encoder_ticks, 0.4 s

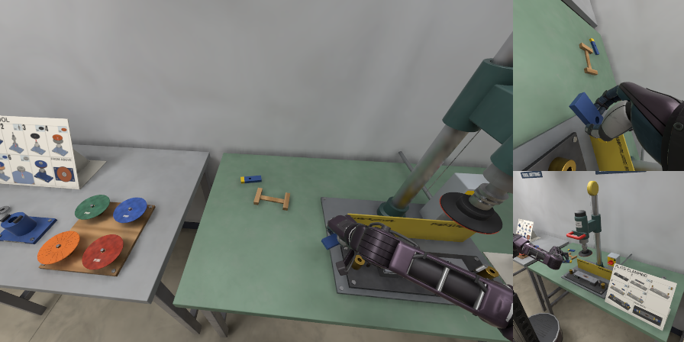R joints 9 67 -36 128 19 -61 35, 413 -270 115, 13 -29 -95, 94 33 3, 25, tips 14 20 104, 20 58 106, 6 58 105, -8 35 47, -18 35 43. Torso joints 804. Base. Camera 133 -10 668, 72 -6 -69, -8 -100 0
2152,2812,1634,3509,2263,1350,2447,25,14,20,104,20,58,106,6,58,105,-8,35,47,-18,35,43,804,0,0,2048

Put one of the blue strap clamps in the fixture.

2066,2923,1703,3552,2258,1226,2709,10,15,38,99,19,49,103,5,50,102,-9,36,47,-18,35,43,805,0,0,2048
